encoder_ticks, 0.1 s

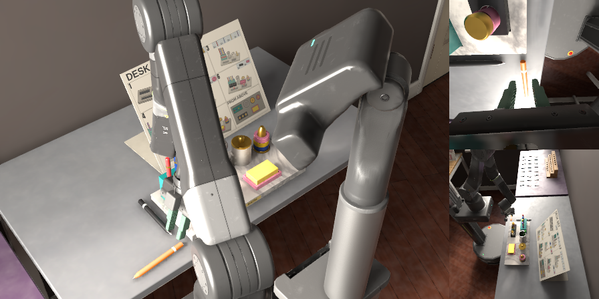R joints 16 45 111 34 35 40, 360 -70 871, -2 34 -94, -100 -7 0, 29. Torso joints 528. Base. Camera -416 381 1926, 59 -45 -67, -62 -78 -2
2234,2564,3317,2432,2448,2498,29,528,0,0,2048

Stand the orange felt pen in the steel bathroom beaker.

2238,2594,3310,2450,2429,2472,29,528,0,0,2048
